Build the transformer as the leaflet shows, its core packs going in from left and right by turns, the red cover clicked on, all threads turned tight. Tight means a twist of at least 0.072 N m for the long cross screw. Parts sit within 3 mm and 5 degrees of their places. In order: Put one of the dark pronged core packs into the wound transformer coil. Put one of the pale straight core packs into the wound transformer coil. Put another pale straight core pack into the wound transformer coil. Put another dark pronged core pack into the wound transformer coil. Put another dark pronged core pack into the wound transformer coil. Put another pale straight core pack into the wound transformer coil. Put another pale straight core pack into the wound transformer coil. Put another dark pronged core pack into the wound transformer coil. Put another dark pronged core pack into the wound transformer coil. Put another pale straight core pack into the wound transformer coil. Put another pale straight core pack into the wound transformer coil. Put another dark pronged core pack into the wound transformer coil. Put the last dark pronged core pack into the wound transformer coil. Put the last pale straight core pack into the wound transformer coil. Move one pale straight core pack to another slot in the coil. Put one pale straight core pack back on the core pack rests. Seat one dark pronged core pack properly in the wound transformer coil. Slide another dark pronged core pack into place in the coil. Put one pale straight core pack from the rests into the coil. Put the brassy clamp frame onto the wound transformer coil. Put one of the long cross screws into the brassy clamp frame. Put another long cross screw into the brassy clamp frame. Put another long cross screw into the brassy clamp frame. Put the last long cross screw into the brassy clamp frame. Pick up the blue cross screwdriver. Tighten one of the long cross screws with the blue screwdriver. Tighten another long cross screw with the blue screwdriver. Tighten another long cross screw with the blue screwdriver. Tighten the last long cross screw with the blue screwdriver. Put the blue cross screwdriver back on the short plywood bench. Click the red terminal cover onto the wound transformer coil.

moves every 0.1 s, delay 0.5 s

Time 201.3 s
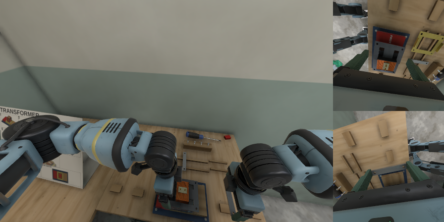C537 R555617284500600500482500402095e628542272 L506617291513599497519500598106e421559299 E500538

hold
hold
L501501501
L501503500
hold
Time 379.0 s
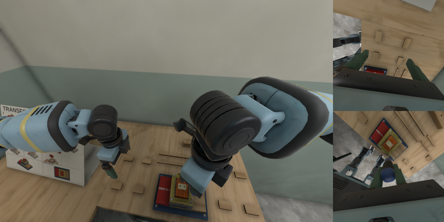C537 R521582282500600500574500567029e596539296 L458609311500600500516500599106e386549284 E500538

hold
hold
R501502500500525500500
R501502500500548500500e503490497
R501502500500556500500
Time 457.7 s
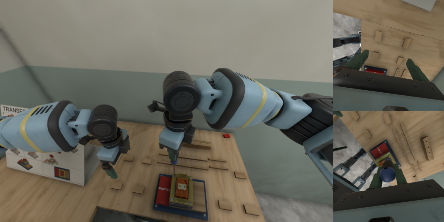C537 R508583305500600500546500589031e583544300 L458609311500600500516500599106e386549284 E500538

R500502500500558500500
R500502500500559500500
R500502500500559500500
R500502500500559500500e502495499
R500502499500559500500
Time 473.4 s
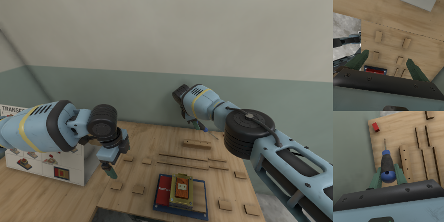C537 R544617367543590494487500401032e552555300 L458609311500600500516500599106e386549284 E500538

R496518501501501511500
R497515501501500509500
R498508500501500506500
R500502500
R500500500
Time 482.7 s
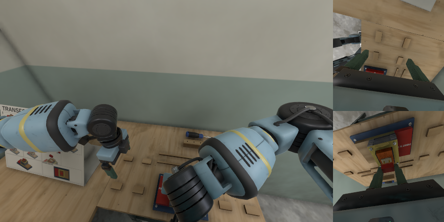C537 R515612294508591541402500518031e581550300 L458609311500600500516500599106e386549284 E500538

R500517502
hold
R501510502
hold
hold
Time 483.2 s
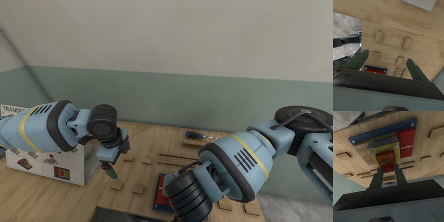C537 R515615294507590543402500518031e581552301 L458609311500600500516500599106e386549284 E500538

hold
R500497502
R502488502499498500500
R506486502499491499500
R511492501498483499500e525484494
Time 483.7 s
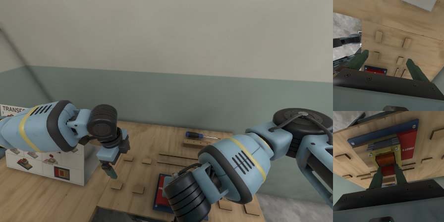C537 R515617294508590542402500518031e581554300 L458609311500600500516500599106e386549284 E500538

R517498502497475499500e539484488
R521501502496469499500e550486482
R524502501495465499500e553489475
R524502501495465498500e552489472
R524503500496466498500e546490470
R524505497496467499500e541491469
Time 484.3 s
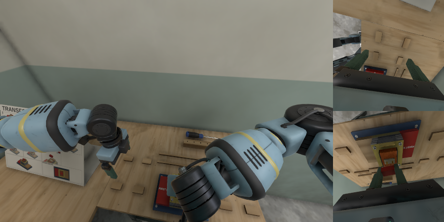C537 R518613295503591541400501504031e587549299 L458609311500600500516500599106e386549284 E500538

R527510492497468499500e539496467
R531515487499469499500e537501464
R534519482500469499500e535504461
R536521479500469500500
R531522482500473500500e524511463
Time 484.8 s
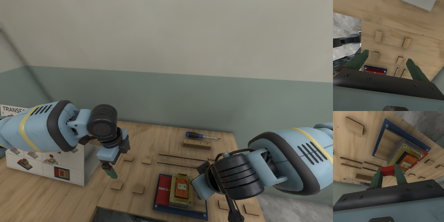C537 R530614296483594529417502445031e614543286 L458609311500600500516500599106e386549284 E500538

R524522486500479500500e516513472
R515521491499487499500e508511486
R506518496499494499500
R501512500
hold
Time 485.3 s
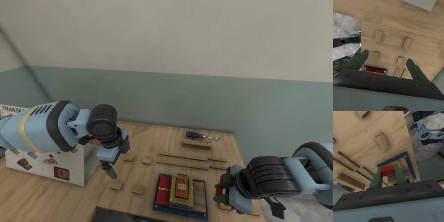C537 R548622287471595513462501408031e634543264 L458609311500600500516500599106e386549284 E500538

hold
hold
hold
R500500500
hold
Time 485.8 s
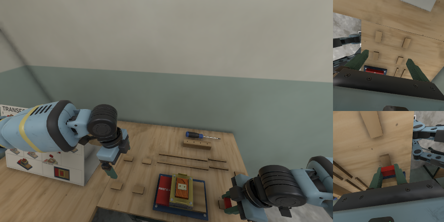C537 R555632283469595506482500402031e638548257 L458609311500600500516500599106e386549284 E500538

hold
R501505502
R502510504
R501512503e500509500
R500510501e501511498
R500508500e501507499
R500506500e499504501
R500503501e499501501
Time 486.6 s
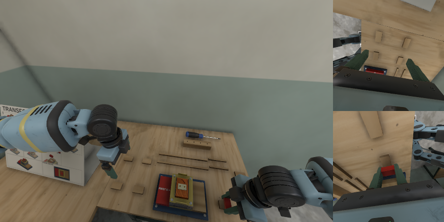C537 R555633284469595506482500402031e638549258 L458609311500600500516500599106e386549284 E500538

hold
hold
hold
hold
R500501500500500500511
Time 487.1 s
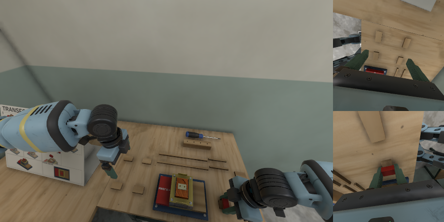C537 R555638285469595506482501402031e637553258 L458609311500600500516500599106e386549284 E500538

R500500500
hold
R500498500
R500489500500501500500
R500479500500504500500
R500478500498512498500
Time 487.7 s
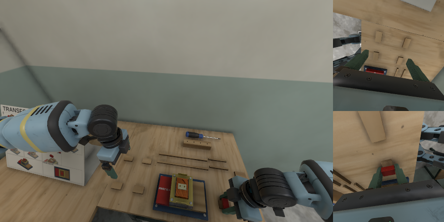C537 R555638285469595506482501402041e637553258 L458609311500600500516500599106e386549284 E500538

R501483501496522497500
R501491501495529496500
R501496501494533496500e494499511
R500498501493534496500
R501498500494534496500
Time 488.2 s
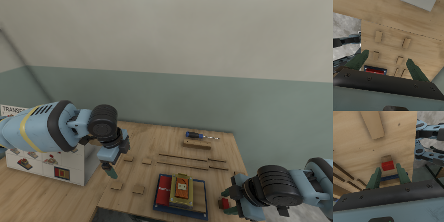C537 R555632285470595507477500403042e638551257 L458609311500600500516500599106e386549284 E500538

R501498499494534495500
R501499499493534495500
R500499500493534496500e490500515
R500498500494534496500
R501498499494532495500
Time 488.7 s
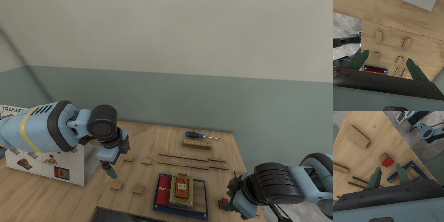C537 R556628285482598510428494431042e636550260 L458609311500600500516500599106e386549284 E500538

R501499499495529496500
R500499499497521497500
R500499499498513498500
R500499500498507499500
hold
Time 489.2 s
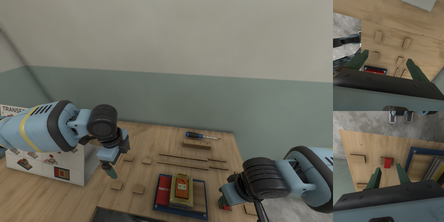C537 R556627285496600505401496489042e632551267 L458609311500600500516500599106e386549284 E500538

hold
hold
hold
R500508500
R500515499e500505501
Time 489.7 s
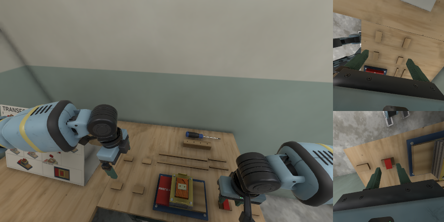C537 R556627285501600499402501518042e629553271 L458609311500600500516500599106e386549284 E500538

R500517499e498505502
R500515500501501501500e498507500
R500513500e499506500
R500510500500500500500
R500505500
hold
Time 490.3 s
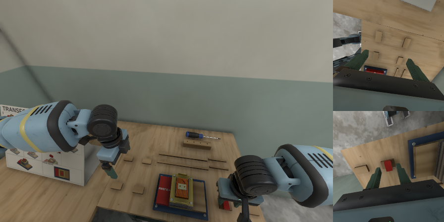C537 R556631284500600500402501518042e628554271 L458609311500600500516500599106e386549284 E500538

hold
hold
hold
R500500500500500500467
hold
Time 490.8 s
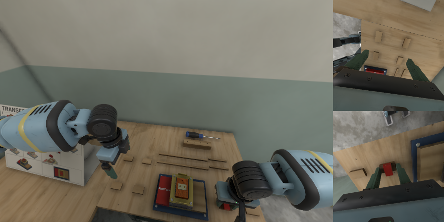C537 R556636284500600500402500518042e628556272 L458609311500600500516500599106e386549284 E500538

hold
hold
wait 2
R499494500500499500500
R498483501500497500500
R493478502500490500500
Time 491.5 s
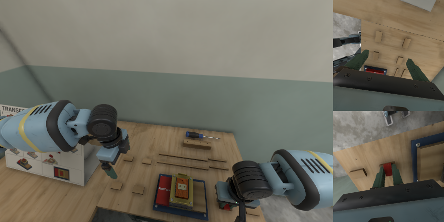C537 R556636284500600500402500518019e628556271 L458609311500600500516500599106e386549284 E500538

R487479503500481500500
R481481504500472500500
R477483505500467500500e481487521
R476485506499466500500e477487522
R476486506499465500500e476487521
R476486506500465500500
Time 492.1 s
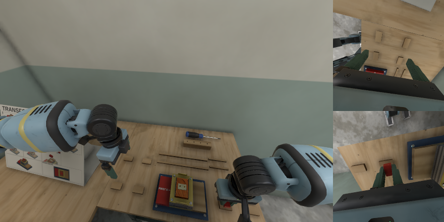C537 R554629285500600500400500508019e627554272 L458609311500600500516500599106e386549284 E500538

R476485506500464500500
R476485506500464500500
R476486506500465501500
R476487505500467500500
R475488505500470500500e474490513
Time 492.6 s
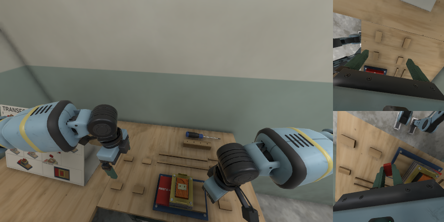C537 R542620288500600500415500448019e617547283 L458609311500600500516500599106e386549284 E500538

R474493505500477500500e473492513
R473499505500486501500
R476503504500493500500
R481503504
R488503503
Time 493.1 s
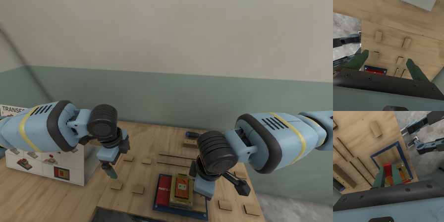C537 R528612291500600500464500407019e605542291 L458609311500600500516500599106e386549284 E500538

R495502501
R499501500
hold
hold
hold
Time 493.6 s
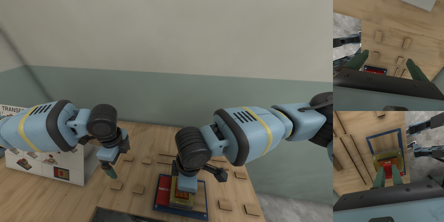C537 R516612293500600500483500401019e591541297 L458609311500600500516500599106e386549284 E500538

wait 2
R500503500
R501507500
R501508500
R500505500
R500504500
R500504500
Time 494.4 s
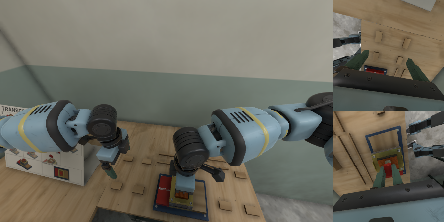C537 R515612293500600500483500402019e590541298 L458609311500600500516500599106e386549284 E500538

hold
hold
hold
hold
hold
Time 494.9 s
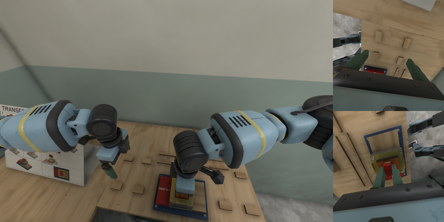C537 R515616293500600500483500402019e590543298 L458609311500600500516500599106e386549284 E500538

R500503500
R500505500
R499506500
R499508500
R500510500
R499511500
R499511500499500500500
hold
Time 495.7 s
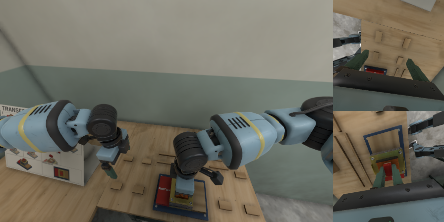C537 R515617293500600501483501402019e590544298 L458609311500600500516500599106e386549284 E500538

hold
hold
hold
R499504500
R500499500
R499498500
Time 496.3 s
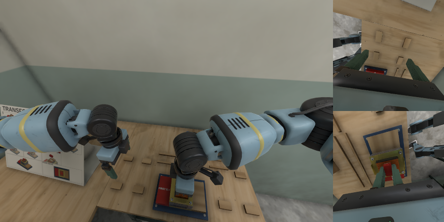C537 R515617293500600500483500402019e590545298 L458609311500600500516500599106e386549284 E500538

hold
hold
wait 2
R500497500500500500521
hold
R500499500
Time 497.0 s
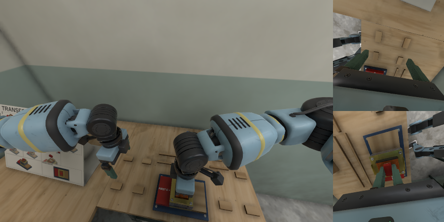C537 R516617293500600500483500402019e590545298 L458609311500600500516500599106e386549283 E500538

hold
R502496499e502494499
R506486498
R515484498
R525492497
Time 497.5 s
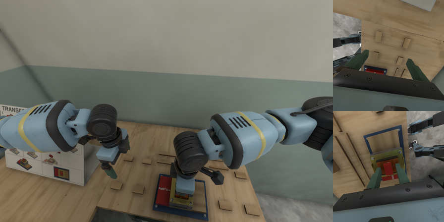C537 R516616293500600500483500402040e590544298 L458609311500600500516500599106e386549284 E500538

R533497499
R537497504
R539496509
R541496512e538495475
R536496511e531495477
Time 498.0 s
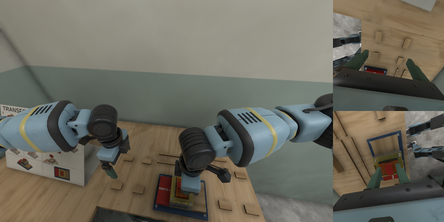C537 R520612293500600500483500402040e594541297 L458609311500600500516500599106e386549284 E500538

R526497508e521497483
R515499505
R506500502
R501500500
hold
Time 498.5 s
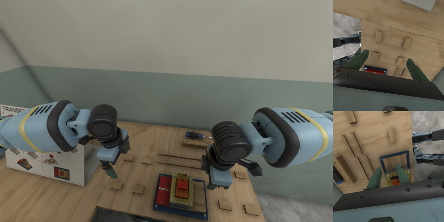C537 R541610296500600500483500402040e613540286 L458609311500600500516500599106e386549284 E500538

hold
hold
hold
hold
hold
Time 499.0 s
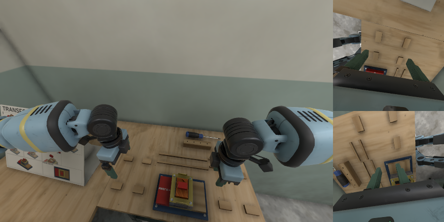C537 R546609298500600500483500402040e620539280 L458609311500600500516500599106e386549284 E500538

hold
hold
hold
hold
hold
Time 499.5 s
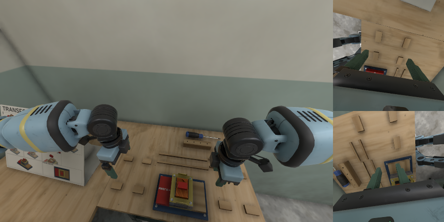C537 R546609298500600500483500402040e620539281 L458609311500600500516500599106e386549284 E500538

done
